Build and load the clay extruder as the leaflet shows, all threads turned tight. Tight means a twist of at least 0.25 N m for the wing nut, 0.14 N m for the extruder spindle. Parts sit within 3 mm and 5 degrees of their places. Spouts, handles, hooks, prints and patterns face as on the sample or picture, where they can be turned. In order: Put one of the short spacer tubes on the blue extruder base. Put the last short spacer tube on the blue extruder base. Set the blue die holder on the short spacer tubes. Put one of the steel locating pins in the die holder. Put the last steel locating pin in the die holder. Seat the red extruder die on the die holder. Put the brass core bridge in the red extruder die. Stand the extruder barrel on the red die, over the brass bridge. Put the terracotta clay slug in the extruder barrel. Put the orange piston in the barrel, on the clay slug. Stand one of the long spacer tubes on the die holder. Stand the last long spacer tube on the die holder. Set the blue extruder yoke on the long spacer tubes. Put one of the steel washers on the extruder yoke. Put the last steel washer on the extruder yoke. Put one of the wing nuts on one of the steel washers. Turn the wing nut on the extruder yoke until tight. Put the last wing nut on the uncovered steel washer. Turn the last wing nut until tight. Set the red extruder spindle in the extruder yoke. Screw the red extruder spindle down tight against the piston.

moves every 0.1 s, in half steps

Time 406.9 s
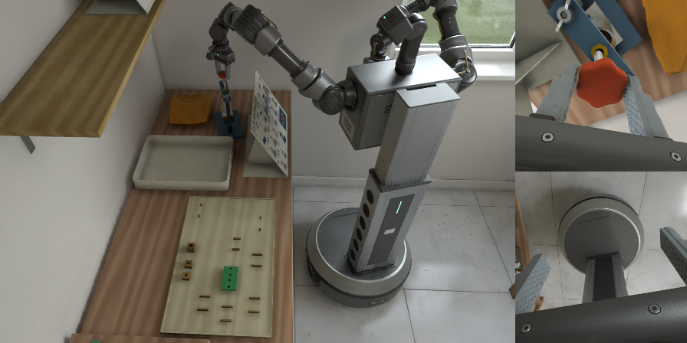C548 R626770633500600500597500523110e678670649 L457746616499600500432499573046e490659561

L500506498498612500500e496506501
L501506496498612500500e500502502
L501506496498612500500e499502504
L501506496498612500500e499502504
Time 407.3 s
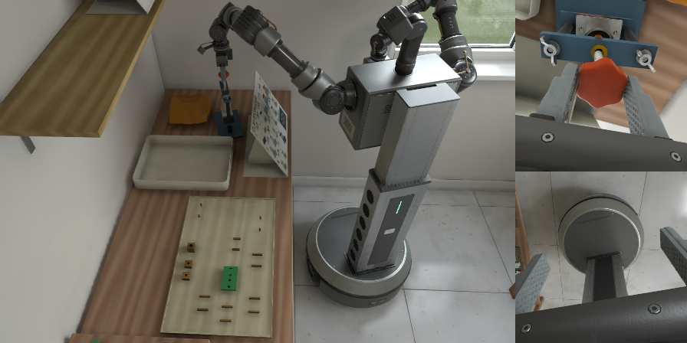C548 R626770633500600500597500523110e678671649 L457746617500600501502499600046e489660561

L501506496496612499500e499504504
L499508496496612501500
L499508496498612502500e499502504
L497506496498610502500e496504499
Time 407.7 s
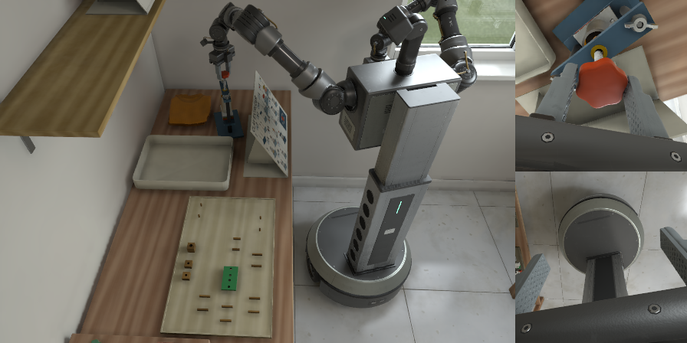C548 R626770633500600500597500523110e678671649 L457746616500600500570500571046e490659562

L496506498498612500500
L496506498498612500500e498502502
L498504498500612500500
L498504500500612500500e496504498
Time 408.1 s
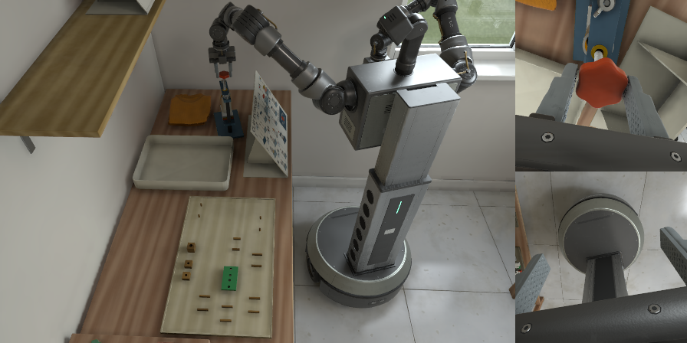C548 R626770633500600500597500523110e678670649 L457746616500600500600500502046e490659562

L496504499500612500500e496504498
L498504500500612500500
L498502500502612500500e499500496
L498502500502612502500
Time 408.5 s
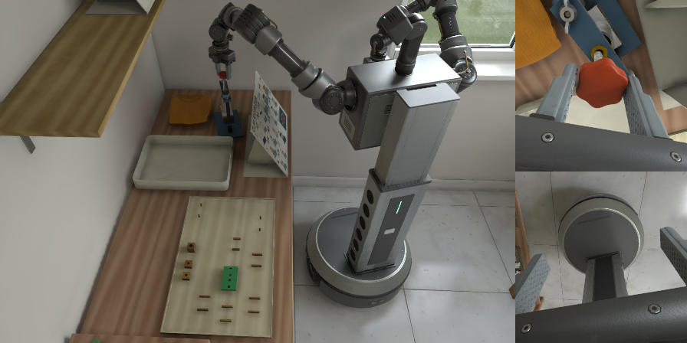C548 R626770633500600500597500523110e678671649 L457746616500600500573499432046e490659562

L498502502502610500500e508492501
L500500500500612500500
L500500500500606500500
L500500500500568500500
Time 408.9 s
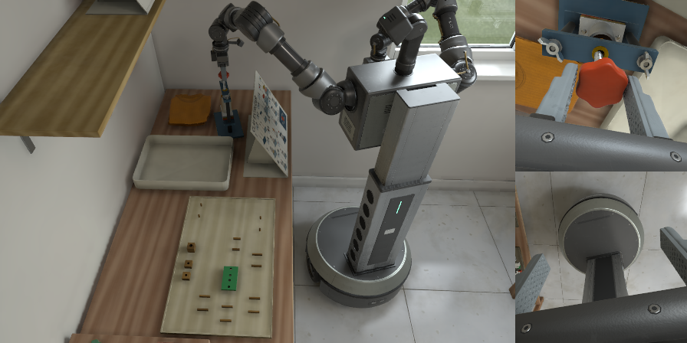C548 R626770633500600500597500523110e678671649 L457746616500600500506500400046e493656563

L500500502500528500500
hold
hold
L500498500
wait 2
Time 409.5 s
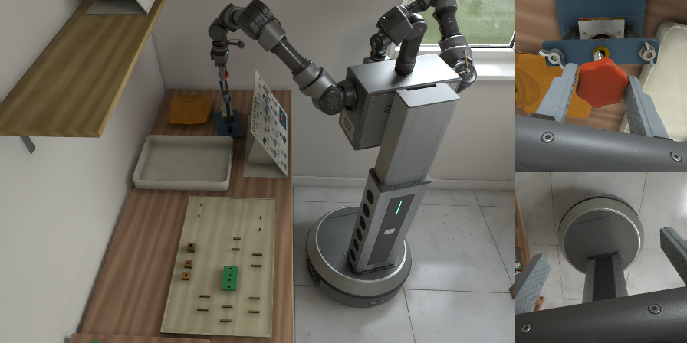C548 R626770633500600500597500523110e678671649 L457746616500600500494500400046e494656563

L500498500
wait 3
L500492500
L500486498
L502480498
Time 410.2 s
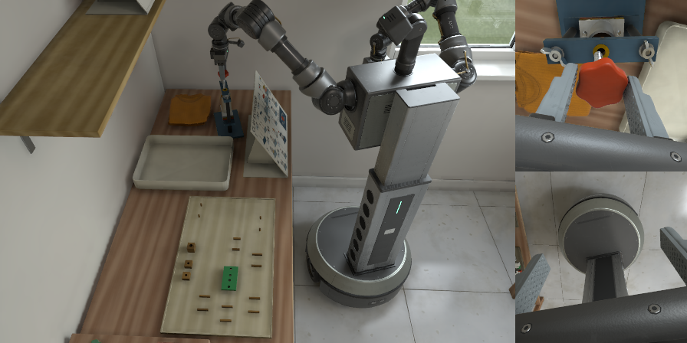C548 R626770633500600500597500523110e678671649 L457744616500600500494500400046e494655563

L502482500500492500500
L500488500500456500500e493506495
L500496500500418500500e481516492
L500500500500394500500
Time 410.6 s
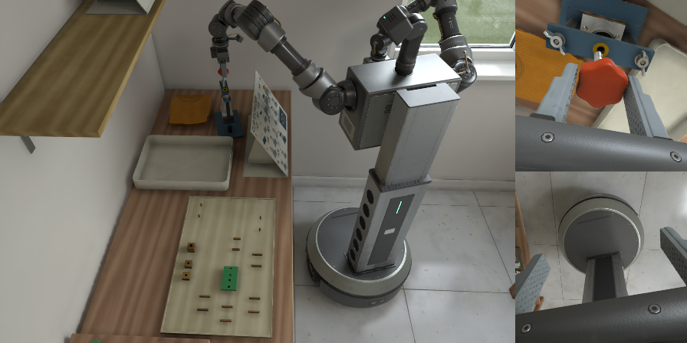C548 R626770633500600500597500523110e678671649 L457742616500600500531500405046e493656562

L500500500500390500500
L500500500500392500500
L502500498500390500500
L502498500500388500500
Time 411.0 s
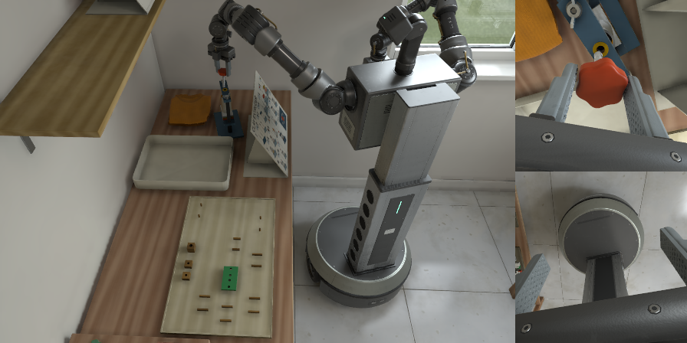C548 R626770633500600500597500523110e678671649 L457742616500600500588500452046e490659561

L500498500500390500500
L500500500500390500500e480524497
L500500500500388500500
L500500500500390500500e492510499
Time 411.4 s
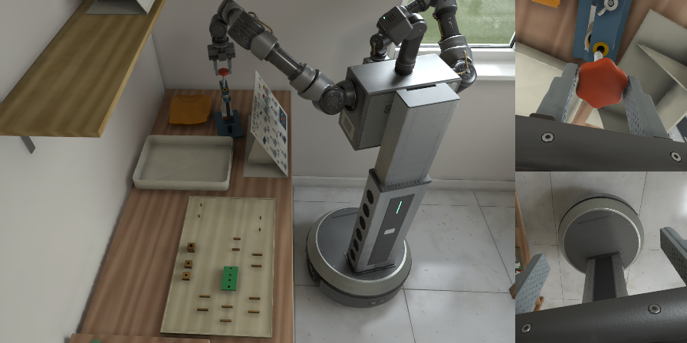C548 R626770633500600500597500523110e678671649 L457742616500600500596500527046e486664560

L500498500500390500500
L502498498500390500500e500498500
L502498500500388500500e502496500
L500500500500390500500
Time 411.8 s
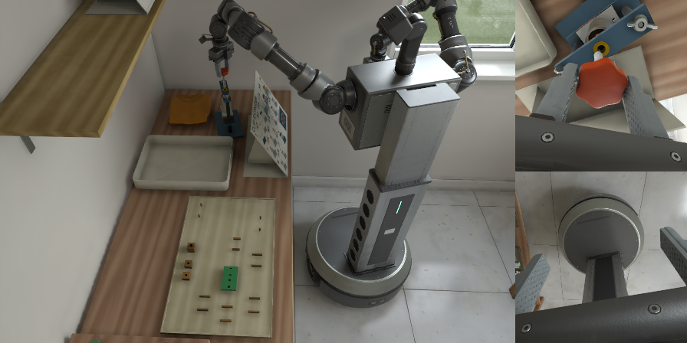C548 R626770633500600500597500523110e678670649 L457742616500600500551500586046e486663560

L500500500500388500500e502500500
L500500500500390500500
L502498500500390500500e502496500
L502498500500390500500
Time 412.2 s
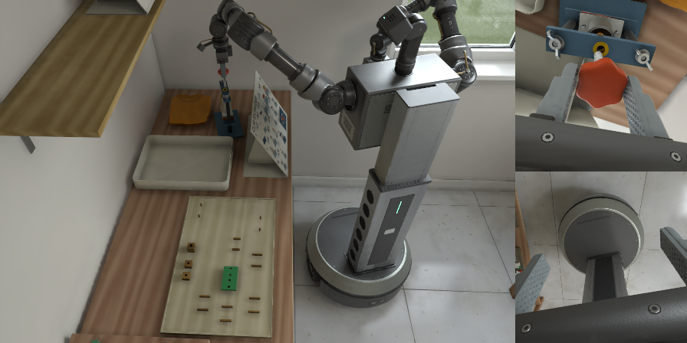C548 R626770633500600500597500523110e678671649 L457742616500600500477500597046e486664560

L502500498500390500500e504494501
L500500498500388500500
L500498500500390500500e504496501
L500498500500390500500
